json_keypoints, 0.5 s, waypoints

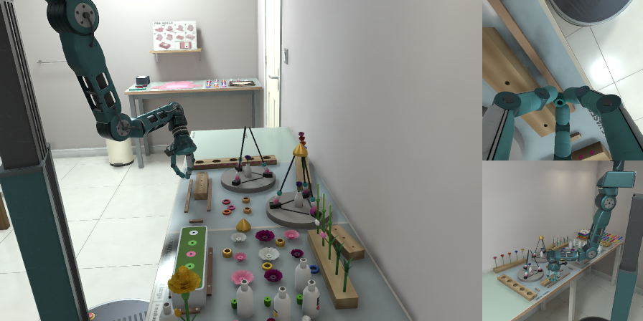R 373 120 56, 0 0 -100, -20 98 0, 12, tips 0 -16 152, 9 5 152, -14 8 153. Base. Camera 115 -1187 620, 33 87 -36, 93 -36 -3
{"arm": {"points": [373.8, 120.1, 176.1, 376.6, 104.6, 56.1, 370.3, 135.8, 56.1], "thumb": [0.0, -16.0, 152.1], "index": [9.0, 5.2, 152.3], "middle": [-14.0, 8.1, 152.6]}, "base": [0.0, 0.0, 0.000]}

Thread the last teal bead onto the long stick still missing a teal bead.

{"arm": {"points": [391.5, 114.1, 200.3, 392.9, 104.5, 80.2, 388.9, 124.1, 80.3], "thumb": [0.0, -11.3, 150.0], "index": [6.5, 3.5, 150.8], "middle": [-8.4, 4.3, 150.3]}}
